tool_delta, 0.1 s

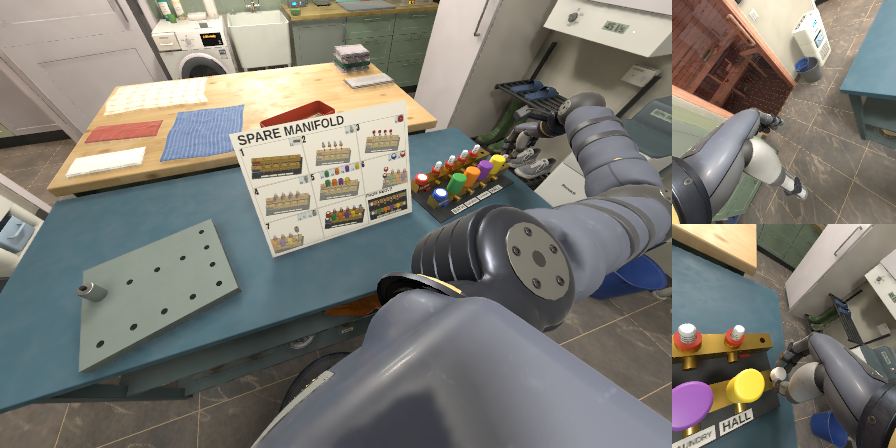R 555 439 615, 0 100 0, 20 0 98, 15, tips 16 32 124, 23 62 125, 6 61 125, -10 43 55, -22 42 51. L -568 286 -297, 0 100 0, 96 0 -27, 96, tips 15 12 123, 21 -106 124, 4 -106 125, -12 -107 122, -28 -104 102. Base. Head -45 52. Camera 525, 0 79 61, 100 0 0

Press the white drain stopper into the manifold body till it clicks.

R499499502500500500485t503526491i498485495m500490496r500500500l501499501 L500500500 B500500500
